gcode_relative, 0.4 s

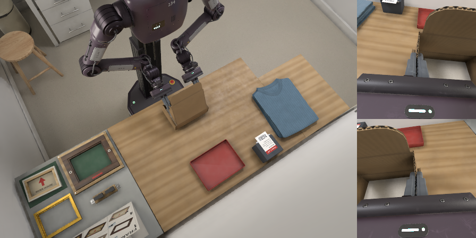R 352 -109 151, 88 -1 -47, -2 -100 -1, 2. L 353 99 151, 88 1 -47, 2 -100 1, 2. Base. Camera 853 -415 1479, -29 22 -93, 53 85 4

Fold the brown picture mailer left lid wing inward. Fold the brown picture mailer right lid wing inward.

T1 G91 G1 X-18.1 Y0.6 Z-27.8 A0.2 B-16.5 C-0.4 S0.0
T2 G91 G1 X-18.3 Y-1.2 Z-29.5 A0.0 B-16.7 C0.3 S0.0
